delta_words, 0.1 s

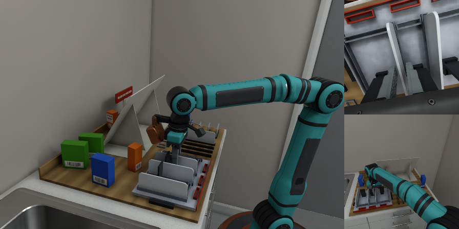R 45 478 792, 0 100 0, -30 0 -95, 18. Base. Camera 554, 2 36 93, 100 -6 0

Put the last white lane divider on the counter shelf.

R up 19 B500500500
